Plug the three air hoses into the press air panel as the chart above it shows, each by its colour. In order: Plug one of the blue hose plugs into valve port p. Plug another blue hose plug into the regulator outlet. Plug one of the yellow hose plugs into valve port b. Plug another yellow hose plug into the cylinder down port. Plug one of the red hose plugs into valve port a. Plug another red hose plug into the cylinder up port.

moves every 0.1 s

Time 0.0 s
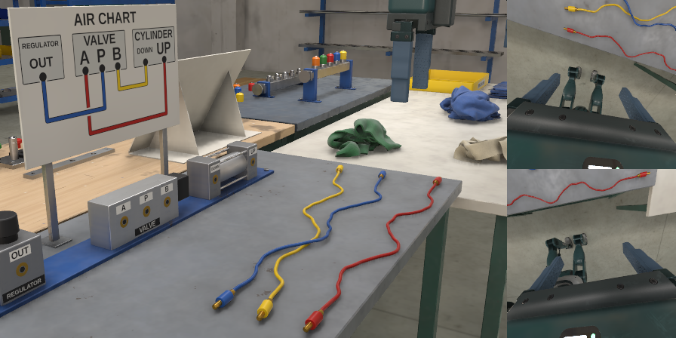C517 R612525510500600499546500589110e685487508 L551536444500600500545500589110e556492370

hold
B504500499
B515501497
B531502494
B545503491
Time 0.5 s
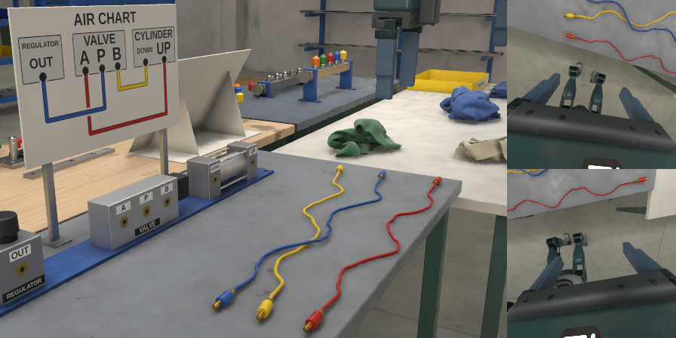C517 R607524514500600500547500588110e681487510 L545535448500600500546500589110e551492373

B556504489
B560504488
B561504487
B557504488
B549503490
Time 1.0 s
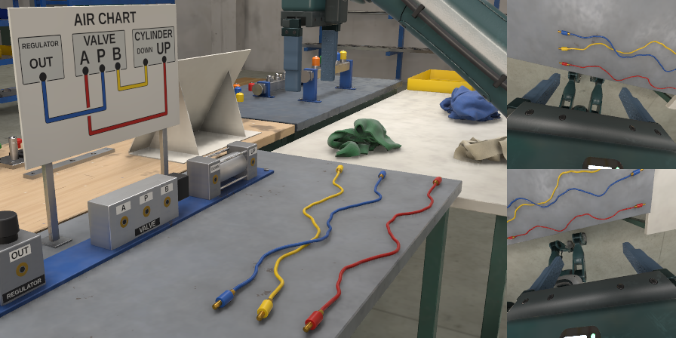C517 R583525528500600499551500586110e658487521 L518536466500600499550500587110e522492390

B536502493
B521501495
hold
hold
hold
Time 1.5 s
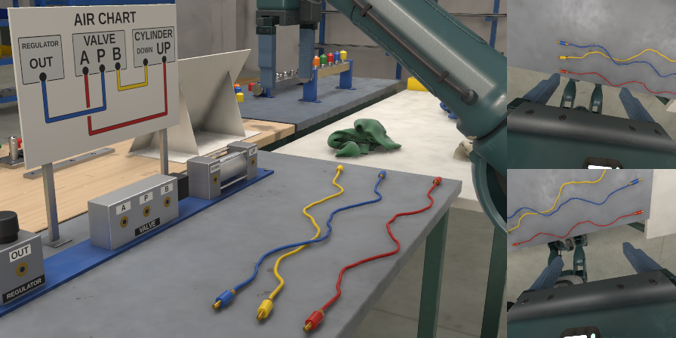C517 R578524532500600499552500586110e650487525 L513536470500600500551500586110e513492396

hold
hold
hold
hold
R502503503501502501460 L499502499500498501460
R504508507501504502460 L498506498501495502460
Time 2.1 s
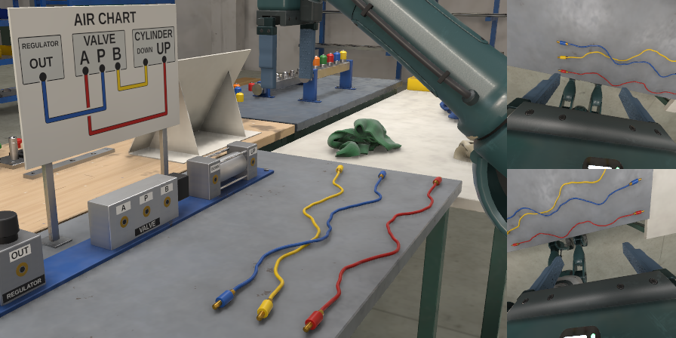C517 R578525532500600500552500585106e651488525 L512536470500600500550501587106e513492396

R507514512503506504460 L496511496502492503460
R510519518504509505460 L494514494502489504460
R513525523505512506460 L492518491502485506460
R515529526506514506460 L492521491503482507460
R516530527507515506463 L492523490503481508463
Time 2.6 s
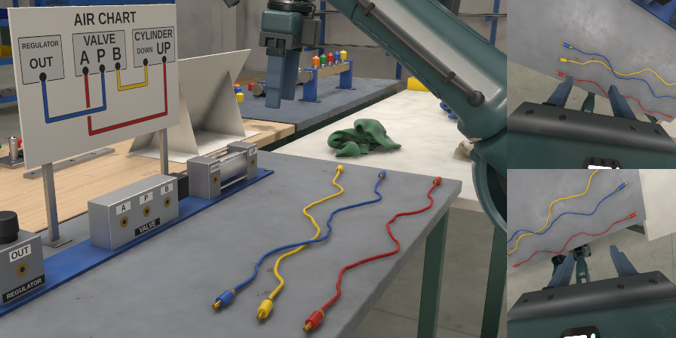C517 R584536542492599508567500575061e661499530 L509544466490600503529500596061e511492390

R515530527508515506500 L491522490502482508500
R513531527508515506500 L491522490501482508500e503495496
R511530526508515505500 L491522491500482507500e504495499
R508530526507515505500e511536507 L491522491500482507500
R505530526507515505500 L491523490500482508500
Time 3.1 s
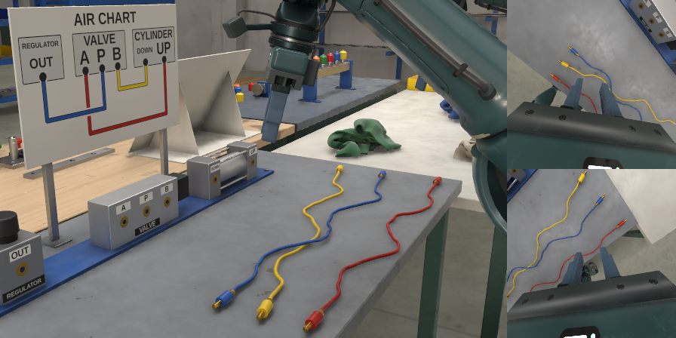C517 R590552555486596524584499554033e670519535 L505556461477597499497500600033e512490388

R502530525507515504500 L491522490499482508500
R502530525508515503500 L492522490499482508500
R501530525508515503500 L491522491498482508500
R501529525508516503500 L491523490497482507500
R499529525507516503500 L492522491497482507500
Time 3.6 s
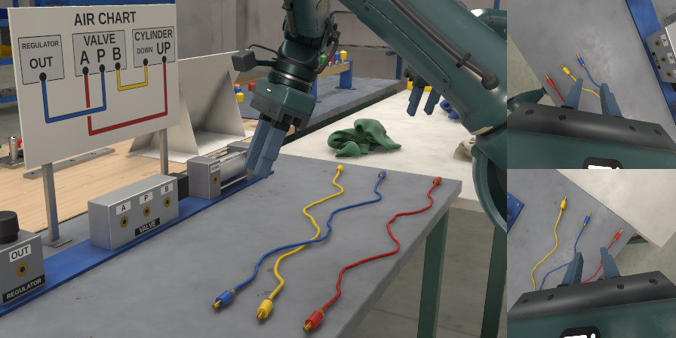C517 R591568569489591541596499529033e671524535 L500568456465593486465500594033e514490393

R496527524507516502500 L492522491497482507500
R492524524507515502500 L491522491496482507500
R490523525507516501500 L491523490496481506500
R489522525506517501500e466574513 L491522491496482506500e496516518
R488522523506517500500 L492522490495482506500e489525515
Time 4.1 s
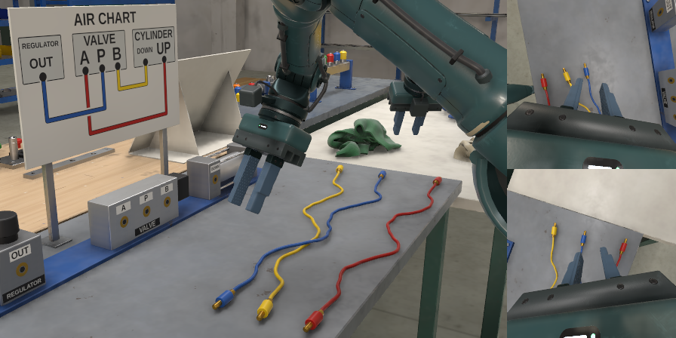C517 R587581581500585553600500500033e659550542 L496579451462587468436500577033e514495403

R487520523507516499500 L492522490494482506500e487528513
R487521521506516499500e467525504 L491523490494482505500
R489521519506515499500e471512504 L492523492494483504500
R491520516506513499500e477507503 L494523494495485504500e494525514
R494518510505510499500e484506501 L497520496496489503500e492526509
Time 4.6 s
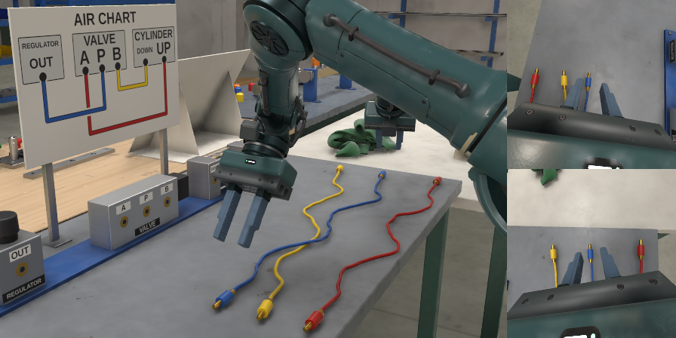C517 R581592592517579559596500473033e644562544 L492591447467579448416500553033e509508411

R496515505503507499500e490504501 L498517497497492502500e494522506
R499508502e496500501 L499510499498495501500
R500504501501501500500e499498501 L500505500
Re502498500
hold
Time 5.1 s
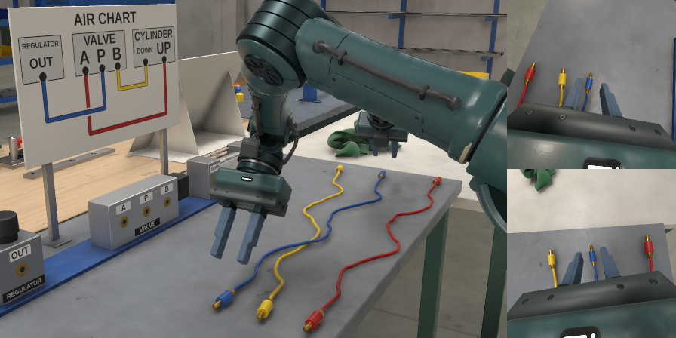C517 R580596593522576561594500466033e641563545 L491596446470576443411500546033e508515413

hold
hold
R499506500500501500500 L499506498
R499513501e498499501 L498513496
R498521502500502500500e498499501 L497521494
R499524503500502500500 L496525493e492518497
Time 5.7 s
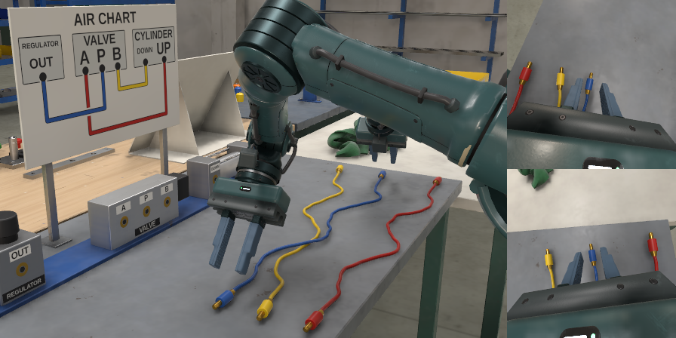C517 R579601594523576560594500465033e640563545 L490601445470577443411500546033e507517413

R498525502 L497525495e491522496
R499522501499501500500 L498522498e494519498
R500516500 L499515500
R501509500 L500509500
hold
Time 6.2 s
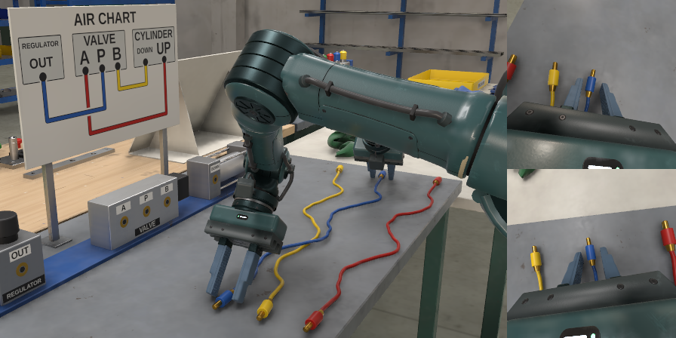C517 R579610594524577559593500463033e639566544 L490610443470577443411500546033e505525412

hold
hold
R500502500500500500467 L500502500500500500467
hold
hold
R498502501
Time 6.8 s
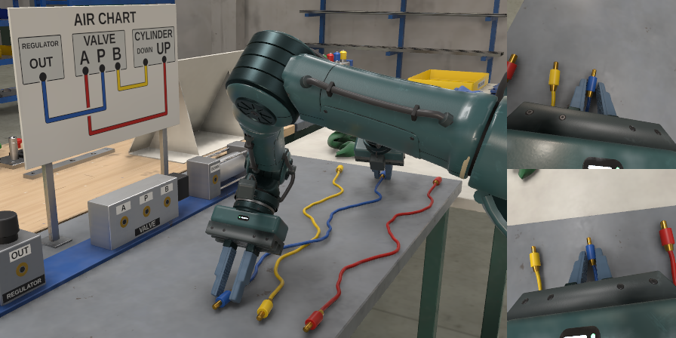C517 R579610594524577560593500463015e639566544 L490610443470577443411500546016e505525413

hold
hold
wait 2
R498496500500499500500 L499496500500501500500
R497489500500497500500 L498489499500503500500
R492475498500495501500 L493475498500506500500
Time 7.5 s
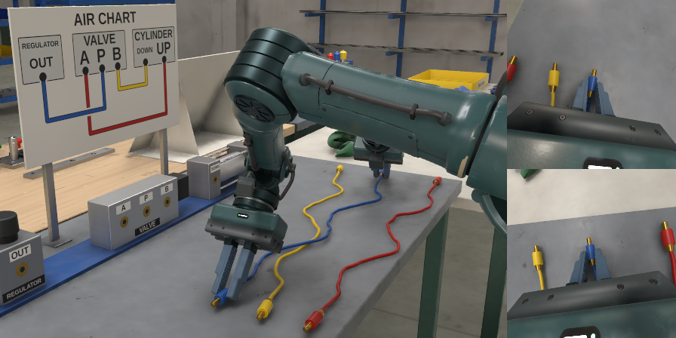C517 R578608594523577560594500465014e639565544 L489609443469577444412500548015e505524412

R486465495500492501500 L487464497500509500500
R476461491500489501500 L478461496500512500500
R466463488500487502500 L470462494500514500500
R456469485501486502500e476492504 L462468494500515500500
R451476483501486502500e471490504 L458475494500516500500e494490475
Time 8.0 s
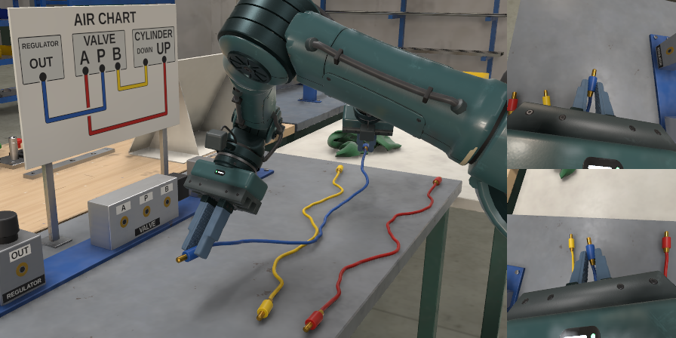C517 R564590589509577563599503483014e633561546 L477590441458577452425500566015e503512402

R447479482500486502500e467490503 L455480494500517500500e491498473
R448483481500486502500 L456483494500516500500e491501474
R447488478500485502500e467495498 L457488496500516501500e491506476
R448495476500485502500e469495497 L460494497500516501500e491509479
R448501473500485502500 L463502499500517500500
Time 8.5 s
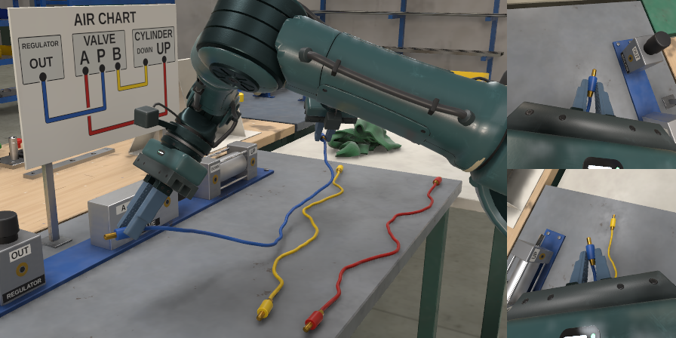C517 R537583578489577563599506510014e616557546 L454583439446577466447500585015e499513389

R449506471500486502500 L466506501500517500500
R450509470499486502500 L469508502500516501500
R450509469499485502500 L470509501500516501500
R453510465500485502500 L474510501500517500500e495512484
R458510461500486502500 L480510500501516500500e494515481
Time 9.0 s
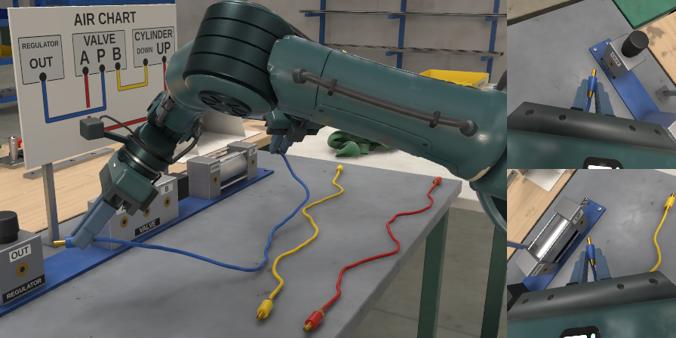C517 R511587562471576558593509535014e600559541 L438587439438577483475500597015e496518382

R461511456499486502500 L487511500501516500500e495513481
R465511455499486502500 L491511500500516500500
R466512452499485502500 L493512500500517500500
R467511453499485502500 L494511500500516500500
R467510452499485501500 L495510500500516501500
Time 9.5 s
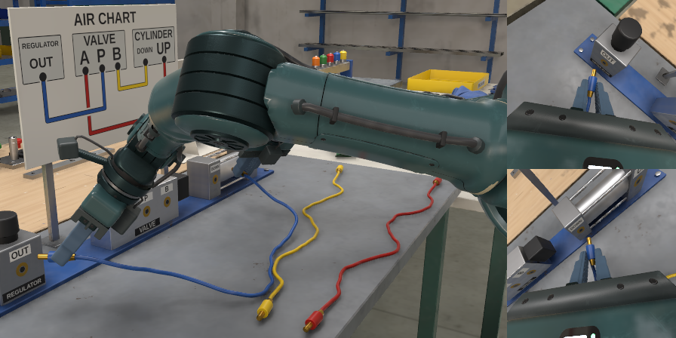C517 R492593538455576547581512557014e588563534 L433593439436577503504500600015e494523373

R467508451499486501500e477506480 L496508500500516500500
R468505449498486502500e477506479 L497506500500517500500
R470503449498486502500e478504479 L498504499501516500500e500507481
R470503448498485501500e478501478 L499503499500516500500e500511479
R470503450499486501500e478500476 L499503499500516500500
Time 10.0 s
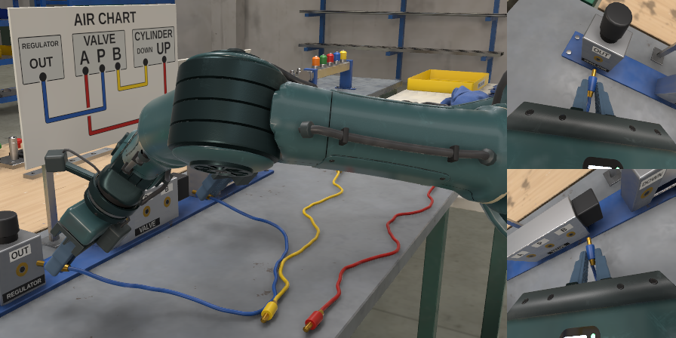C517 R475595512443576532563515576014e576565523 L432596439439577521533500594015e494526364

R473506456499487501500 L499507500500514500500
R476509462499489501500 L498512500500511500500
R482511475499493501500 L496514500500508500500
R488511484499496501500 L496513500500505500500
R494507493 L498508500
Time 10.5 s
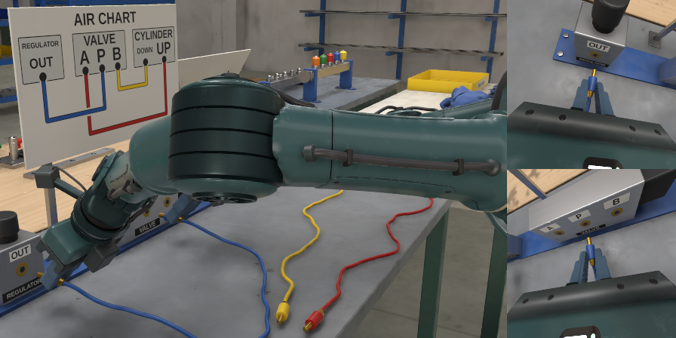C517 R464600495438575521550517585014e568565513 L430602439445577532550500587015e494530360

R498503497 L500503501
hold
hold
hold
R497497504 L496497501
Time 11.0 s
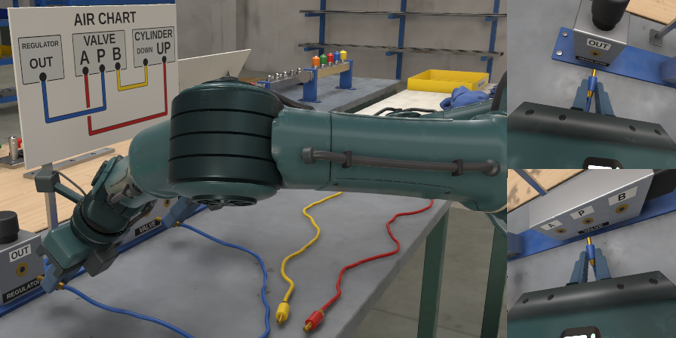C517 R464601494437575521549518585014e567565512 L430602439445577532550500587015e494531361

R494494508 L492493503500501500500
R492494509 L489492504
R492496508 L490494504
R492498506500500499500 L492498504
R493499505 L493500504
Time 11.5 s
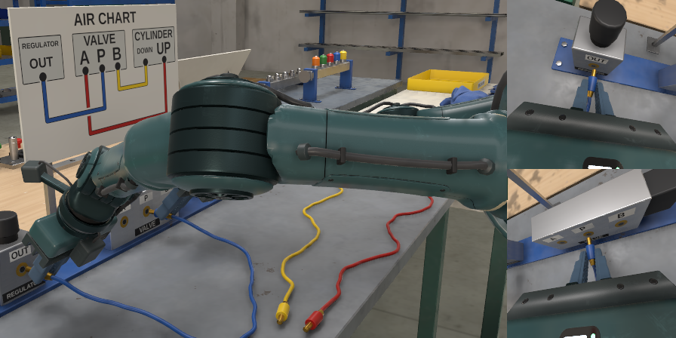C517 R459598499438576521550517585014e566562510 L425600441445577533551500586015e494530364

R494501504 L493501503
R494503504 L493502503
R493502504 L492501504
R492500505500500501500 L491500506
R492500504
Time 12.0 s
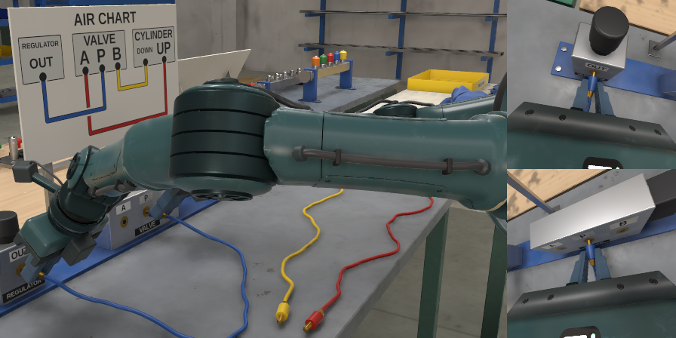C517 R457599500438576521550517585014e564561508 L422600443445577532550500586015e493532367

L495500504
L497500503
hold
R497500502 L497500503
R493499505 L493499506501501501500
R490499508501500502500 L489499509502501502500
R487499510502500503500 L486499510502500503500
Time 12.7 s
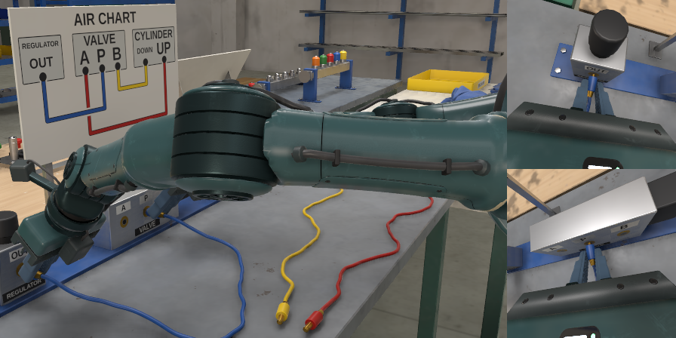C517 R456599501439576520550518585014e562560506 L422600443445577532551500586015e493533369

R485499512 L483498512
R485499512502500504500 L482498512503501504500
R485498512 L484498511503501504500
L483498512
R485498512
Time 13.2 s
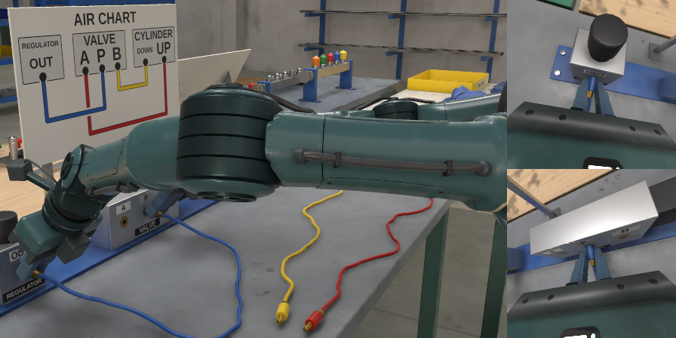C517 R455599502439576520549517585014e561559504 L420600444445578532550500586015e493534371

hold
hold
R490499507501500504500 L489499508503500503500
R495500503501500502500 L495499504502500502500
R498500500 L499500502501501501500
R501500498500500501510 L501500501501501500510
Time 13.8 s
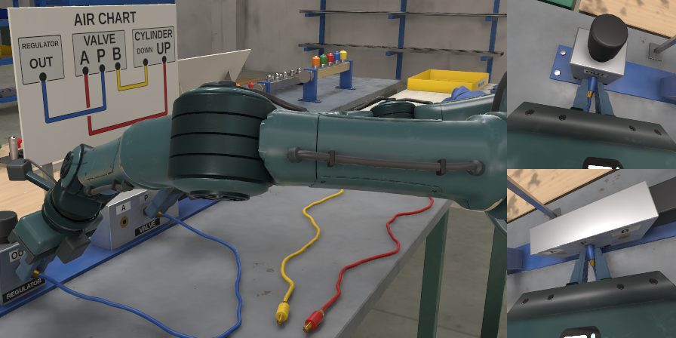C517 R455599502438576520549517585014e562560506 L420600444445578532550500586015e493533369

R501500498500500500509 L502500501501501500509
hold
hold
R500500500500500501510 L500499499500499500509
R503496499500501500500 L503496498500498500500
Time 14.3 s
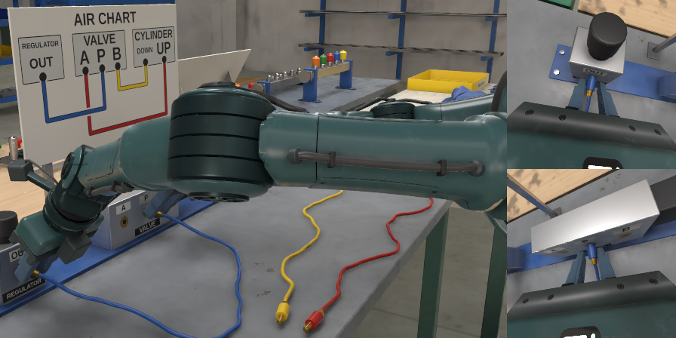C517 R455599501438576520549517585023e562560506 L421600444446577532551499586024e493533369

R507491498500502500500e502502504 L507491497500497501500
R513484499501504500500 L513485494500494501500
R520482504501507500500 L519481493500490500500
R526483515501510499500 L524482494500486500500
R531487527501512499500 L528486496500484500500e503483499
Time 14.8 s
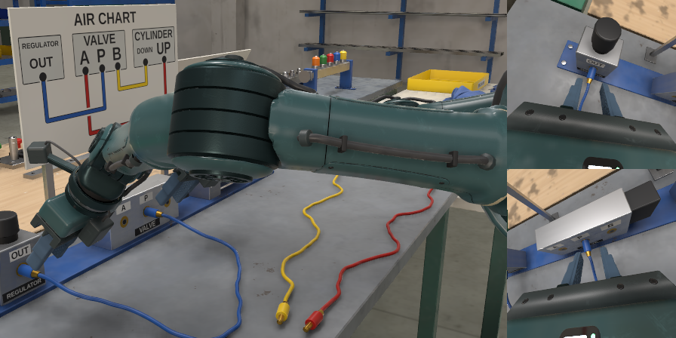C517 R463592503441576527557516580033e566560513 L429593441441577525538500592034e494526364

R533492535501513499500 L530491498500482500500e502486506
R535495539501513499500 L531493499500480501500e502487510
R535496540502513498500 L531496499500480501500
R536497540502514498500 L531496499500480500500
R535499539501514498500 L532498499500480500500
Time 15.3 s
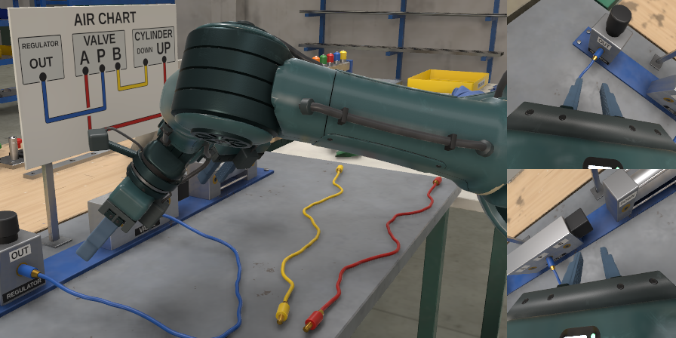C517 R481589522450576542575513565033e577560526 L445589440435576503505500600034e495520369

R535500540501513498500e523505518 L532500499500480500500
R535500540501513498500e523504517 L532502499500480500500
R536501540501514498500 L532502499500480500500
R535500539501514499500 L531501498500481500500
R535501540501514498500 L532501498500481500500
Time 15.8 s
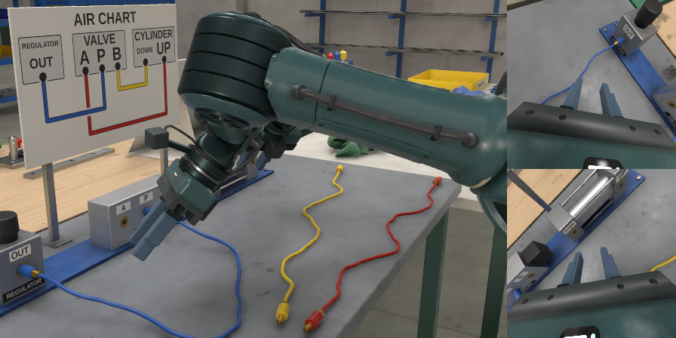C517 R500589543464576554589510545033e590561535 L461589439437575480470500595034e496519380

R535501540501513498500 L532501499500480500500
R535501539501513498500 L531501499499480500500
R536500539501514498500e523491513 L531501499499481500500
R535500539501514498500e522489512 L531501499499481501500
R535500540500514498500 L531501499500480501500e505500521
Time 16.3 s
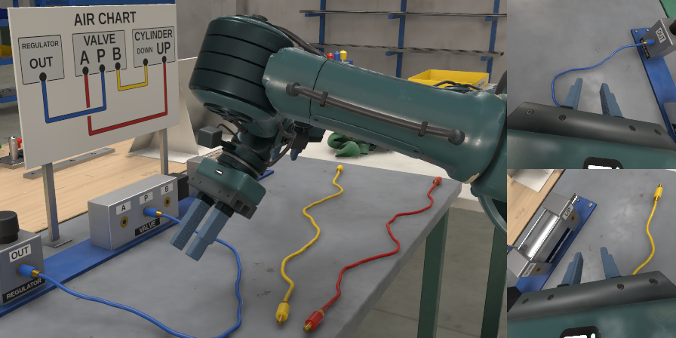C517 R518589564481576562597506522033e602558542 L478589438447575459439500579034e497520391

R535501540500513498500 L532501498500480500500e508493522
R536500540500513498500 L532500498499480500500e511487523
R536500540500514498500 L532500499499480500500e510491521
R535500539500514498500 L531501499500481500500e509493517
R535501539501513498500 L531502499500481500500e509493516
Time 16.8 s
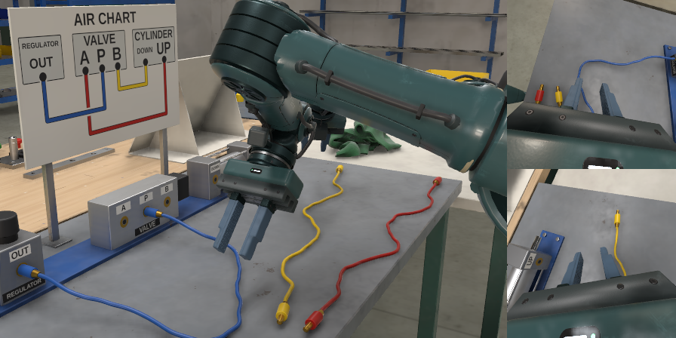C517 R537589584499577564600503498033e612556546 L494590437464574443415500553034e502516402

R534502538501513498500 L530502499499481500500e508495514
R532505535500512499500 L528505499499482500500
R527509530500510499500 L524510499500485500500
R523512525500509499500 L520513499500487500500
R517512519500507499500 L515512499500490500500
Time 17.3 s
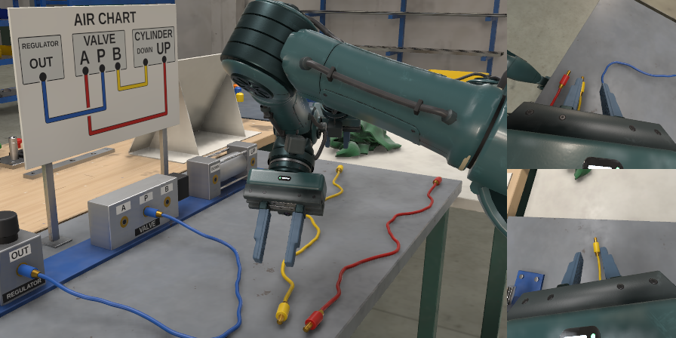C517 R552593602514576563597501477033e617555547 L508593437482573434403499525034e504518407

R512510514500504499500 L511510499500493499500
R506505507500502499500 L505505500
R503502503 L502502500
L501501500500500500500
hold
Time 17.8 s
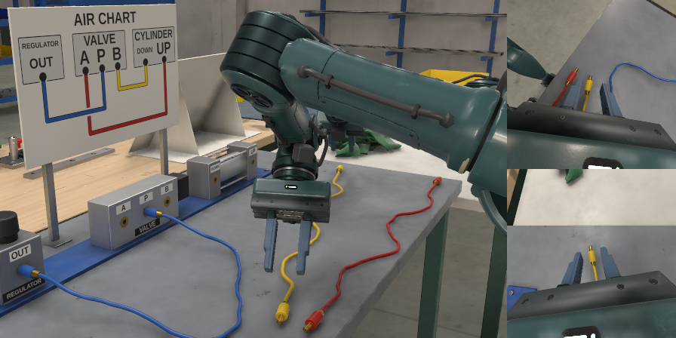C517 R556596605518576562596499473033e617555547 L511596436487573433402500519034e504520408

L500500500
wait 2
R499506501 L499506498
R498513502 L499513496
R497521503 L499520494
R498525504500500501500 L498524493500501500500
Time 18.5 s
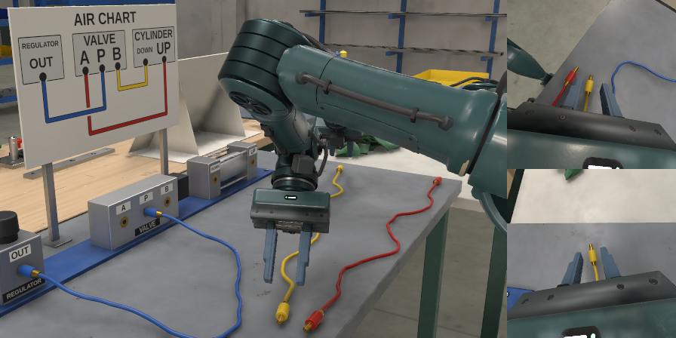C517 R555600606518576562596500473033e616557546 L510601435487573433402500519034e503522408

R499525503 L499525495
R499522502 L500522497
R499515500 L500515499
R500509500 L499509500
R500504500
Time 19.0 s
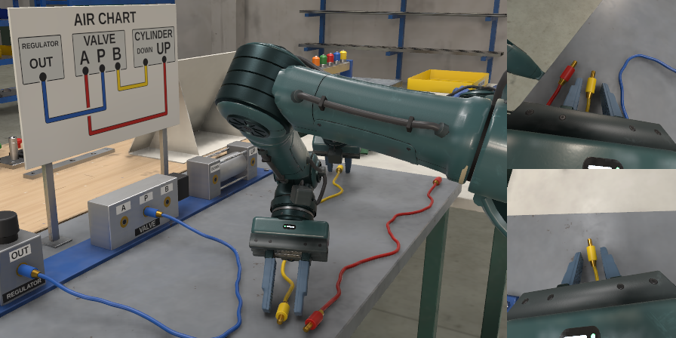C517 R554610607517577562596500473033e615560545 L510610433487573433402500520033e502528409

hold
L500502500500500500500
R500502500499500500467 L500502500500500500467
hold
R499502500500500500500
